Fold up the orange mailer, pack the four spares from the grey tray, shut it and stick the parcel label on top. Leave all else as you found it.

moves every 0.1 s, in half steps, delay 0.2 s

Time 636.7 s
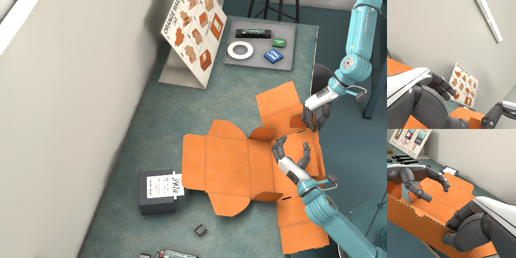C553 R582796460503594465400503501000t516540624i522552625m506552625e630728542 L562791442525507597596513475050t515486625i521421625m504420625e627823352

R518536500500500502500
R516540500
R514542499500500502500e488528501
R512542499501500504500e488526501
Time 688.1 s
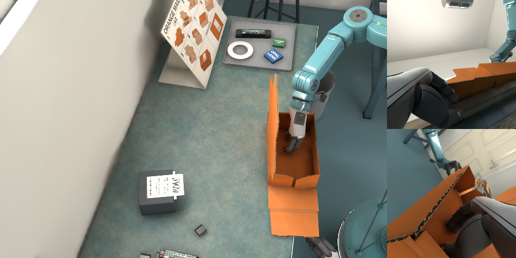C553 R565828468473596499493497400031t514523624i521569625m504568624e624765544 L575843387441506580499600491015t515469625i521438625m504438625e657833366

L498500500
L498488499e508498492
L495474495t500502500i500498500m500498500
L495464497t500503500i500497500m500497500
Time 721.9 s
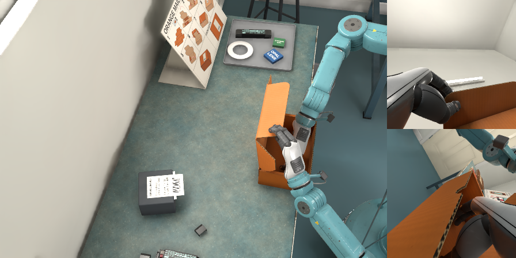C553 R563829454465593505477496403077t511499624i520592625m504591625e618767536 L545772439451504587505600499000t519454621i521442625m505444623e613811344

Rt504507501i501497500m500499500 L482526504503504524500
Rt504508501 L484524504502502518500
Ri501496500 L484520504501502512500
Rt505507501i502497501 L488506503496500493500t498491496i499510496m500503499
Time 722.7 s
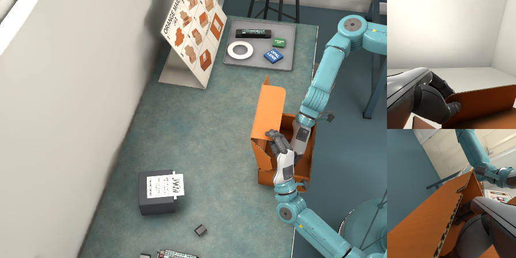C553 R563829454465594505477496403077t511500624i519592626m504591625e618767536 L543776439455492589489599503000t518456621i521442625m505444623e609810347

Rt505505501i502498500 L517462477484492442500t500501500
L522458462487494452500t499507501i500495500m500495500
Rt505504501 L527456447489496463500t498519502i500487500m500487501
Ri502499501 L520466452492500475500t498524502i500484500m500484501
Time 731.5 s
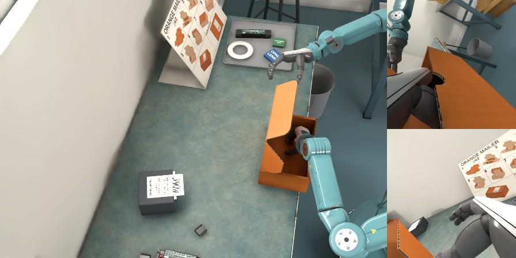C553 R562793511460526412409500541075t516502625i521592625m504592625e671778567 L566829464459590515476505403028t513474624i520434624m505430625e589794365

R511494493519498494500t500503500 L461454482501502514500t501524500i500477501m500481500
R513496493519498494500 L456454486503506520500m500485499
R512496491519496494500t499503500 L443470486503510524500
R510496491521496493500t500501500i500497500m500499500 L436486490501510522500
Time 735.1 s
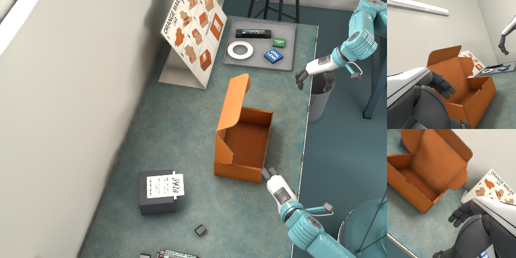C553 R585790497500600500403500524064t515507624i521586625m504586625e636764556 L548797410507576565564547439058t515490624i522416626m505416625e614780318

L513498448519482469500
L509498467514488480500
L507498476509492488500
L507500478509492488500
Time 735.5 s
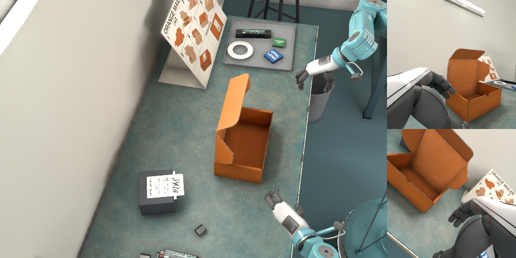C553 R585790497500600500403500523064t515507624i521586625m504586625e636764556 L552796396512559580584536460058t515490624i522416626m505416625e626772309

L507500478509492488500
L507500478509492488500
L505498478507492486500
L505498478507492486500
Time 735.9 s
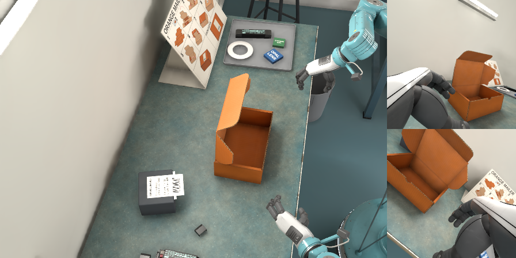C553 R585790497500600500403500523064t515507624i521586625m504586625e636764556 L553795391512552585590530468058t515490624i522416626m505416625e629767307

L507500478509492486500
L509500475511492485500
L509498475509492488500
L509498475509492488500e534530496
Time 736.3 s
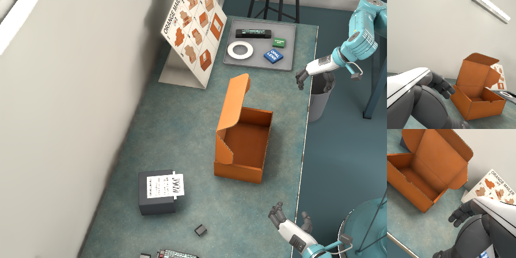C553 R585790497500600500403500523064t515507624i521586625m504586625e636764556 L554795387512545588594523476058t515490624i522416626m505416625e633766306

L511498469512488483500e541538499
L515498449520482471500e560548501
L517498443521480468500e562542502
L510500465514488480500e537524502
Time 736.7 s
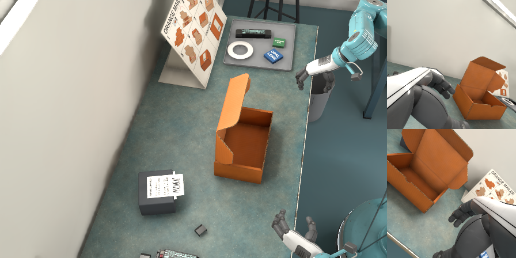C553 R585790497500600500403500523064t515507624i521586625m504586625e636764556 L556794381510537593598514484058t515490624i522416626m505416625e641773305

L502500491e511510502
hold
hold
hold
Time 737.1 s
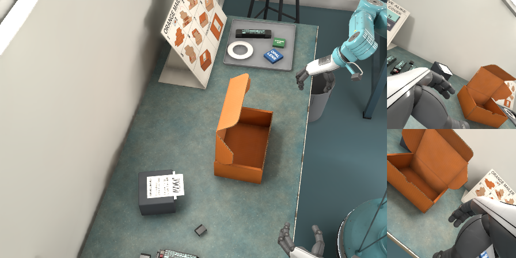C553 R585790497500600500403500523064t515507624i521586625m504586625e636764556 L558793374505526596600500494058t515490624i522416626m505416625e649779305

hold
L502496500
R501498498
hold
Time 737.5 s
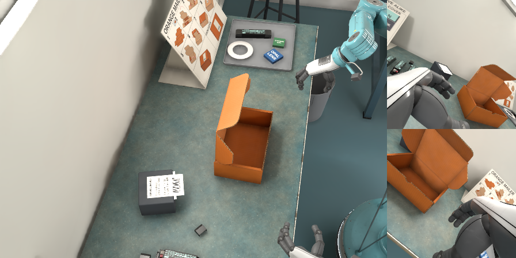C553 R585790497500600500403500523064t515507624i521586625m504586625e636764556 L559793374506526596600500494058t515490624i522416626m505416625e649779305

hold
hold
hold
B505498500
B516493500
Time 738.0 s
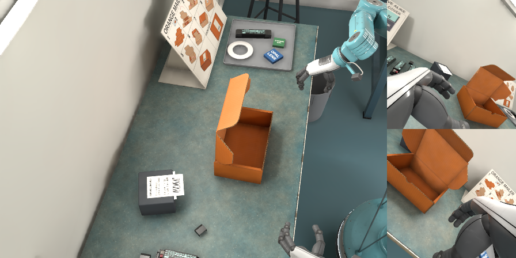C553 R585789497500600500403500523064t515507624i521586625m504586625e636764556 L559793373506526596600500494058t515490624i522416626m505416625e649779305

B530486500
L497502505 B541481499
B548477499
B550476499
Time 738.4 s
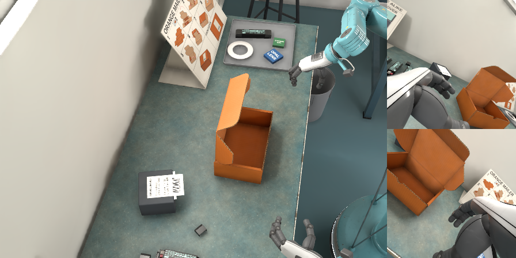C553 R577789503500600500403500523064t515507624i521586625m504586625e630764560 L551793379506526596600500494058t515490624i522416626m505416625e643779310

B547477500
B540481500
B530486500
B517492500
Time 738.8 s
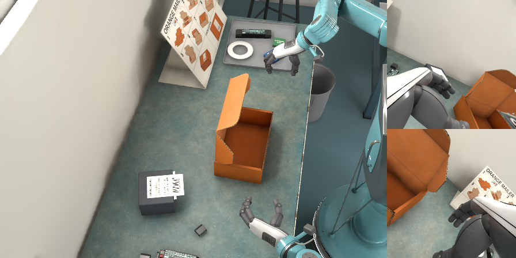C553 R559790518500600500403500523064t515507624i521586625m504586625e612764575 L532793395506526596600500494058t515490624i522416626m505416625e625779325

hold
hold
hold
hold
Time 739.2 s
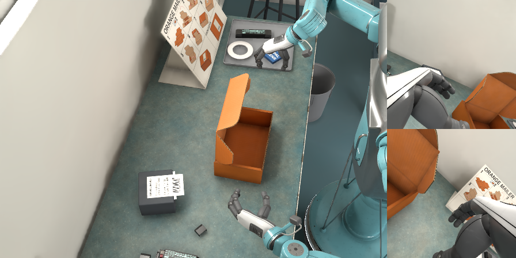C553 R553790522500600500403500523064t515507624i521586625m504586625e604764581 L527793399506526596600500494058t515490624i522416626m505416625e617779331

R499502502
hold
hold
hold
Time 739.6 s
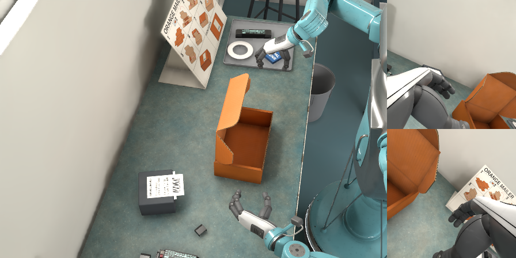C553 R554790522500600500403500524064t515507624i521586625m504586625e605764581 L527793399506526596600500494058t515490624i522416626m505416625e617779331

E493500
E471500
E442500
E423500
E424500
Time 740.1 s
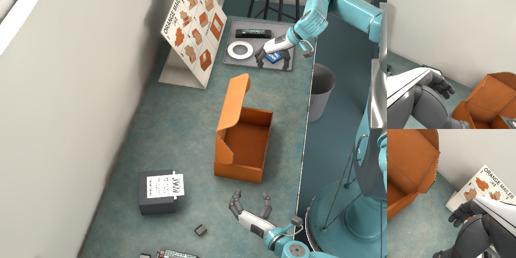C553 R554789522500600500403500524064t515507624i521586625m504586625e605764581 L527793399506526596600500494058t515490624i522416626m505416625e617779331

E447500
hold
hold
hold
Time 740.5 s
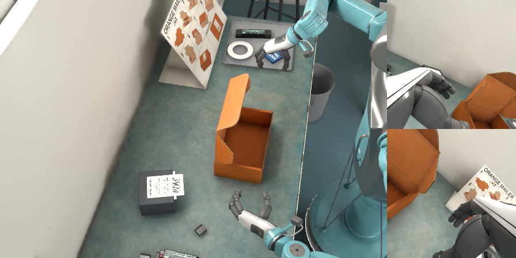C553 R553789522500600500403500524064t515507624i521586625m504586625e605764581 L527793399506526596600500494058t515490624i522416626m505416625e617779331

hold
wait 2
R508524546500522500500t500498500i500502500m500502500
R516546592500546500500t500497500i500503500m500503500
R522556614500554500500t500498500i500502500
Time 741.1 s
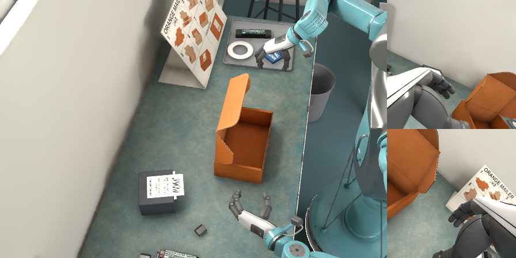C553 R553789522500600500403500524064t515507624i521586625m504586625e605764581 L527793399506526596600500494058t515490624i522416626m505416625e617779331

R520556613500554500500
R519556611500554500500
R520556608502552499500e563504524
R520554601502540499500
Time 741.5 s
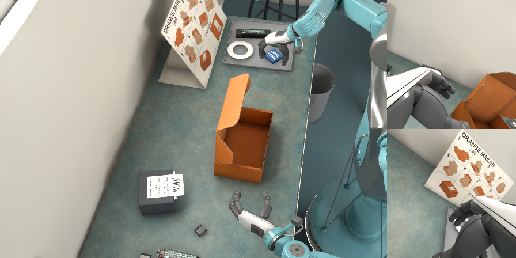C553 R557800544500600499417500556069t515505624i521589625m504589625e619768589 L527793399506526596600500494058t515490624i522416626m505416625e617779331

R516552592502526499500
R514550583501512502500
R513546571501504502500
R509528545
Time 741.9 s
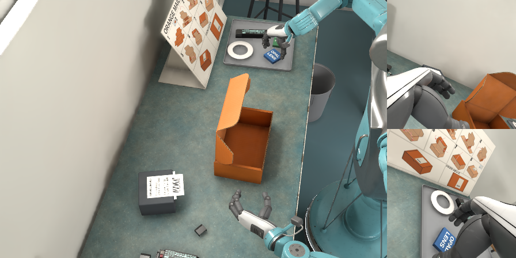C553 R561812565500600500438501578069t515505624i521589625m504589625e633769593 L527793399506526596600500494058t515490624i522416626m505416625e617779331

hold
hold
hold
hold
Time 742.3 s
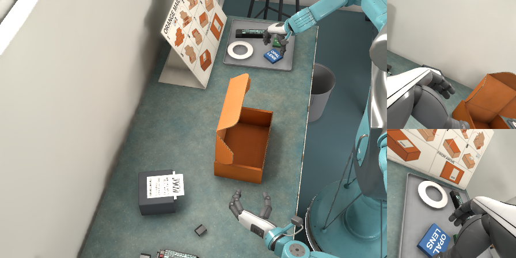C553 R563818576500600500439500579069t515505624i521589625m504589625e641768595 L527793399506526596600500494058t515490624i522416626m505416625e617779331

hold
hold
L502500499
hold
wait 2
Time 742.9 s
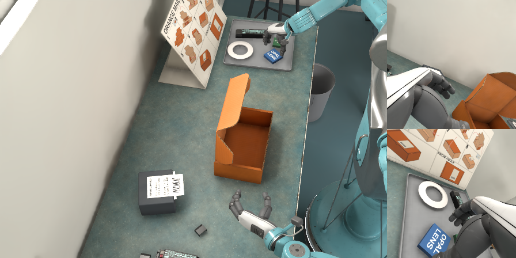C553 R563818575500600500439500579069t515505624i521589625m504589625e641768595 L527793399506526596600500494058t515490624i522416626m505416625e617779331

R500526500500506500500
R500550500500510500500
R500552500500508500500
R500538500
R501522502
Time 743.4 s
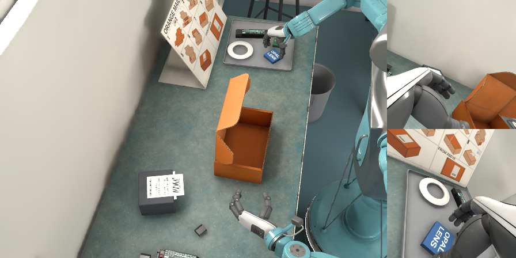C553 R563823575500600500442500582069t515505624i521589625m504589625e640771594 L527793399506526596600500494058t515490624i522416626m505416625e618779331

hold
hold
R500502500t500503500i500497500m500497500
Rt500508500i500491500m500492500
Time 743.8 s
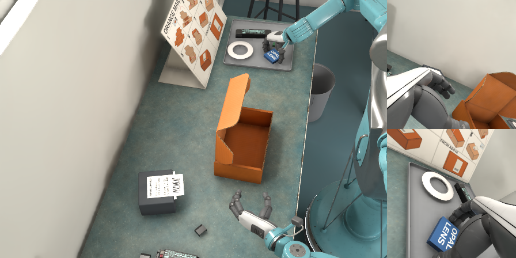C553 R563828575499600500443499582068t515505624i521589625m504589625e639772594 L527793399506526596600500494058t515490624i522416626m505416625e618779331

Rt500512500i500488500m500488500
Rt500506500i500494500m500492500
Rt501512499i500493499m500497499
Rt502524496i499487498m500495499
Rt502534492i499481496m500492498
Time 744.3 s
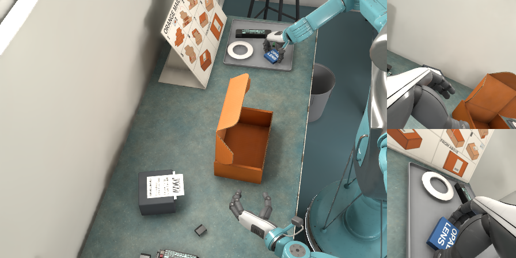C553 R563828575500600500443500582052t515512624i521579625m504580625e639772594 L527793399506526596600500494058t515490624i522416626m505416625e618779331

Rt502532493i499481496m500491498
Rt502533492i500477496m500488498
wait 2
Rt503531493i499480496m500489498
Rt502529494i499482496m500491498
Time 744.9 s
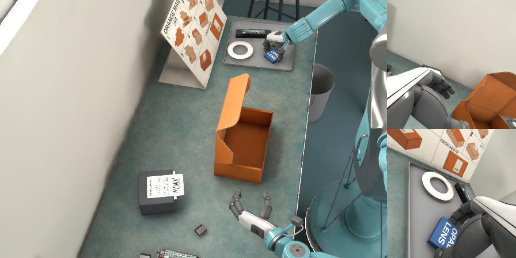C553 R563828575500600500443500582049t515514624i521578625m504579625e639772594 L527793399506526596600500494058t515490624i522416626m505416625e618779331

Rt502526495i499483497
Rt502525495i499484497m500492498
R500496500t502523496i499485498
R500470500m500493498
R500442493500498500500
R497434465500492500500i500485497
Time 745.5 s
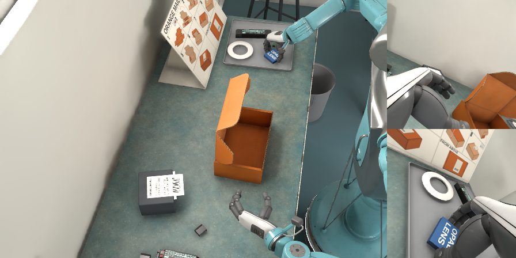C553 R563828575500600500443500582050t515514624i521578626m504579625e639772594 L527793399506526596600500494058t515490624i522416626m505416625e618779331

R493442431500486500500t502524496i500484497m501492499e462492495
R490454402499480498500t502526495i500483497e439500486
R490462388499476498500t502527494m500491498e423508478
R489466383500476500500i500483497m500491498e413512470
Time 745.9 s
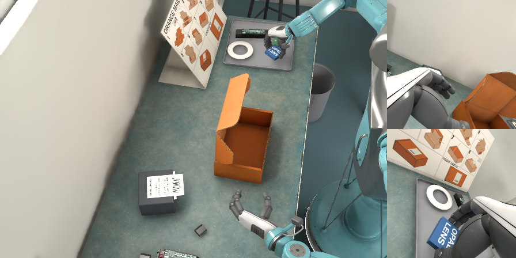C553 R562815565499600500437500578050t515514624i521578626m504579625e636770594 L527793399506526596600500494058t515490624i522416626m505416625e618779331

R489466383500476500500e408502462
R490466382500474500500e404470457
R490466382500474500500e404440450
R486468383499476498500e407424443
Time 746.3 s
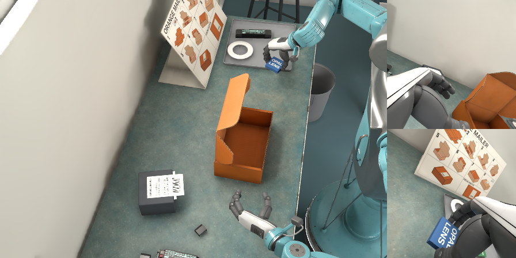C553 R560807540499600500424500565050t515514624i522578626m504579625e618771588 L527793399506526596600500494058t515490624i522416626m505416625e618779331

R483472382499476498500t502526495e414414433
R476482382499474498500e423414422
R467488384500474500500e431438416
R461496386500476500500t502525495i499484497m500492498e436474413
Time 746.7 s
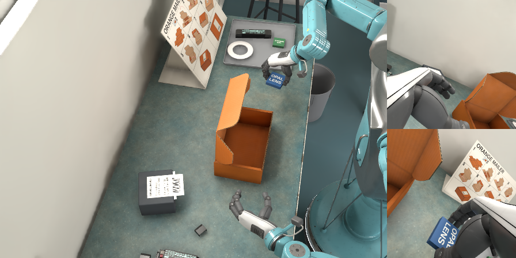C553 R557801515500600500414500550050t515514624i522578626m504579625e598756576 L527793399506526596600500494058t515490624i522416626m505416625e618779331

R457502386497476500500e445496414
R452504390497476500500e453504416
R450504394498478501500e461504417
R447506403498486501500
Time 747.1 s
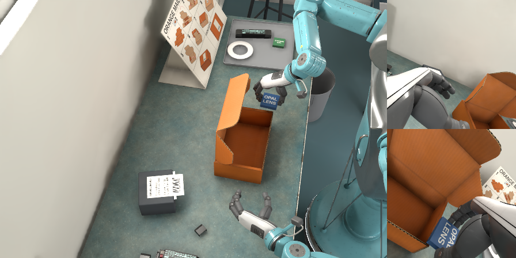C553 R548801491501600501406500534050t515514624i521578626m504579625e584748557 L527793399506526596600500494058t515490624i522416626m505416625e618779331

R443508415498492501500
R440508422
R438506426
R438506426
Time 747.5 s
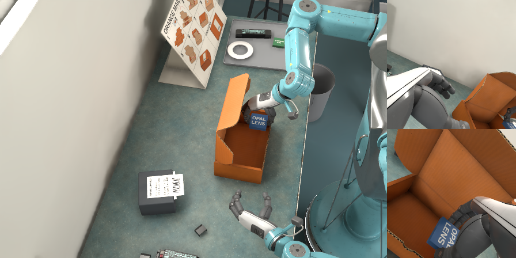C553 R537802471501600501403501525050t515514624i521578626m504579625e577749538 L527793399506526596600500494058t515490624i522416626m505416625e618779331

R442508431
R463506458
hold
R497500502
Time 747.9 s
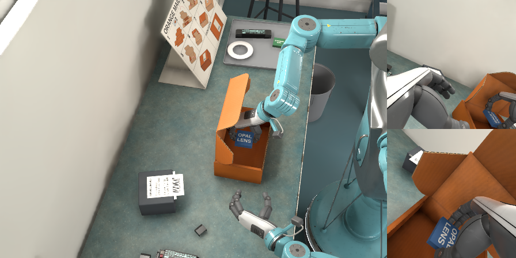C553 R525803456501600501403501525050t515514624i521578626m504579625e574752520 L527793399506526596600500494058t515490624i522416626m505416625e618779331

hold
R498506501 L500500500
R498530501
R500558500e500544503
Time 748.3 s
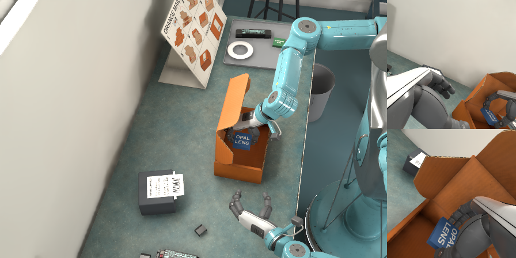C553 R524803455500600500403500525050t515514624i521578626m504579625e574753518 L527793399506526596600500494058t515490624i522416626m505416625e618779331

R500572500e500562500
R500572500e504568499
R500568500e506564498
R502562499
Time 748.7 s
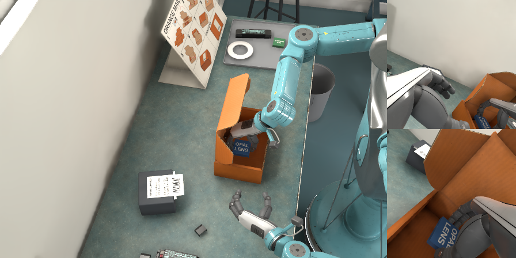C553 R524816455500600500403500525050t515514624i521578626m504579625e574761518 L527793399506526596600500494058t515490624i522416626m505416625e618779331

R500548500
R500532500e506526498
R500516500e504518499
hold
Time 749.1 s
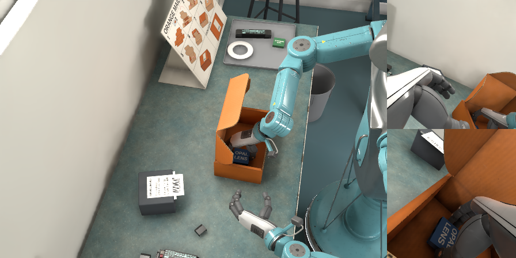C553 R524827455500600500403500525050t515514624i521578626m504579625e575771517 L527793399506526596600500494058t515490624i522416626m505416625e618779331

R500500500
hold
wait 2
Rt501512499i500492499m500496499
Rt500501500i500499500m500499500
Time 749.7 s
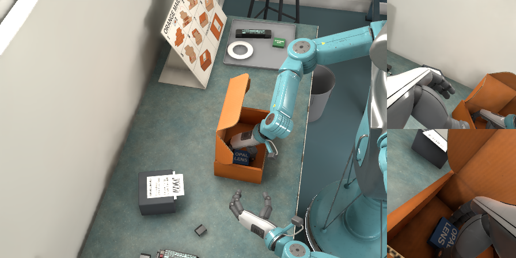C553 R524829455500600500403500525050t515514624i521578626m504579625e576774517 L527793399506526596600500494058t515490624i522416626m505416625e618779331

Rt500499500i500501500m500501500
Rt500499500i500502500m500502500
Rt500499500i500502500m500502500
Rt500498500i500502500m500503500
Rt500494500i500506500m500507500
Rt500495500m500505500
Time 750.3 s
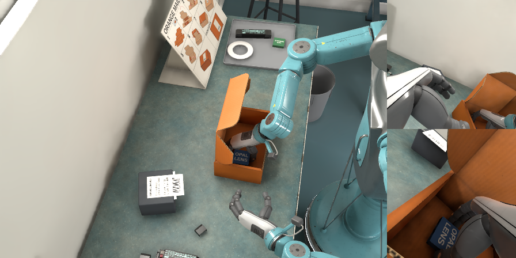C553 R524828455500600500403500525055t515511624i521581626m504582625e576773517 L527793399506526596600500494058t515490624i522416626m505416625e618779331

Rt500498500m500502500
hold
hold
hold
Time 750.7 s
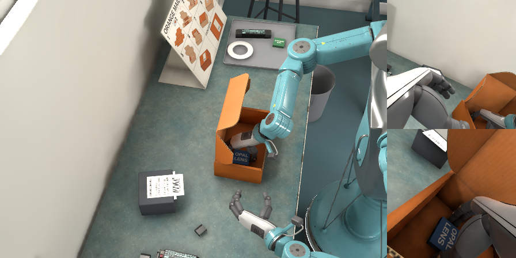C553 R524828455500600500403500525065t515506624i521586626m504587625e576773517 L527793399506526596600500494058t515490624i522416626m505416625e618779331

R500476500
R502436499
R507406503t500501500
R514398510e494442519
R529416534e495434545
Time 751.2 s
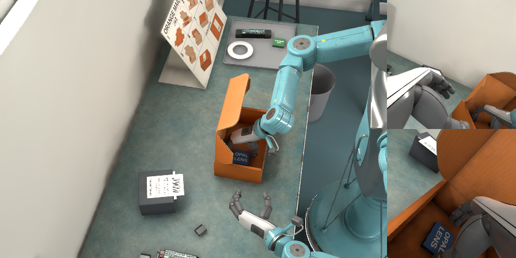C553 R524820455500600500403500525065t515507624i521587626m504587625e575771517 L527793399506526596600500494058t515490624i522416626m505416625e618779331

R550448565e502452579
R568472589e511478602
R573480598e519490607
R575484599e528494605
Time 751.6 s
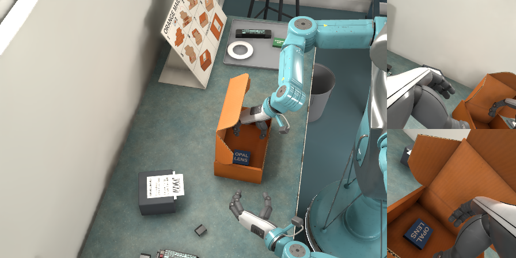C553 R532804465499600500403499525064t515507624i521587626m504587625e574759527 L527793399506526596600500494058t515490624i522416626m505416625e618779331

R572484599e535490602
R564490604e546484604
R543504614t501507500i500496500m500497500e560494610
R529514621500504497500t500502500i500499500m500498500e574504609
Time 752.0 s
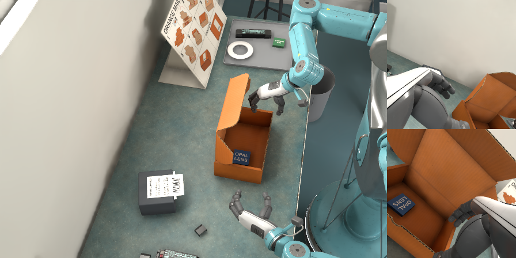C553 R548800486499600500403499525064t515507624i521587626m504587625e580757550 L527793399506526596600500494058t515490624i522416626m505416625e618779331

R526518624t500505500i500497500m500498500e587510607
R526516624502504499500t500499500i500499500e600510601
R526516624e612510590
R523514623500504500500e621506579
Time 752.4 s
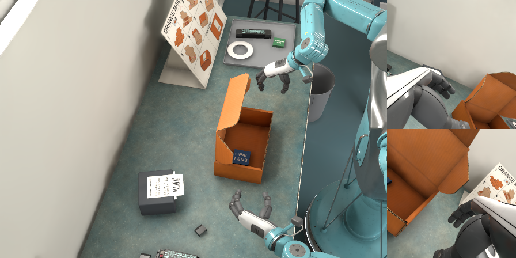C553 R554803511500600500404500526058t515512625i521584626m504584625e596757573 L527793399506526596600500494058t515490624i522416626m505416625e618779331

R525514622e630504567
R525514622502504499500
R524514625502504499500
R523514623500504500500
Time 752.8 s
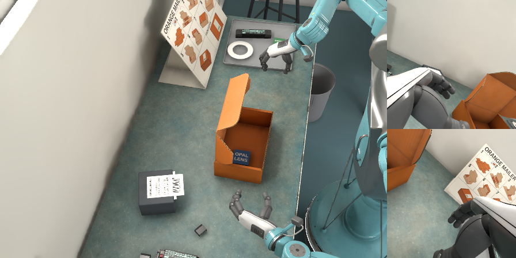C553 R559806538500600500404500529059t515510624i521584626m504584625e621759591 L527793399506526596600500494058t515490624i522416626m505416625e618779331

R523516620
R522518612500502500500
R520522601
R518524592
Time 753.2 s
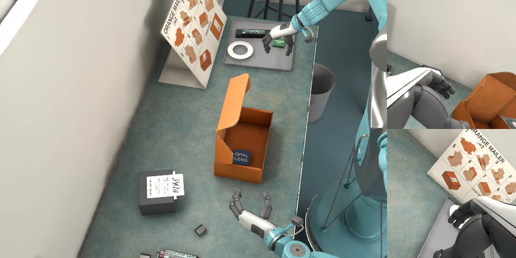C553 R565809564500600500405500531059t515510624i521584626m504584625e647759596 L527793399506526596600500494058t515490624i522416626m505416625e618779331

R519528587
R517528583
R517528583
R513520567
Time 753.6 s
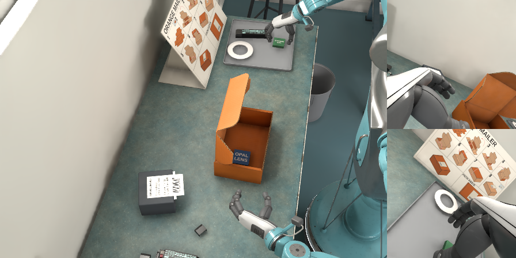C553 R569815583500600500405500531059t515510624i521584626m504584625e661758595 L527793399506526596600500494058t515490624i522416626m505416625e618779331

R506510533
hold
hold
hold
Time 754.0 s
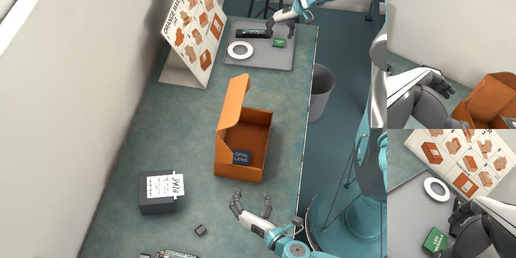C553 R571818594500600500405500531059t515510624i521584626m504584625e665758594 L527793399506526596600500494058t515490624i522416626m505416625e618779331

R500526500
R500550500500498500500
R500554500
R500538500
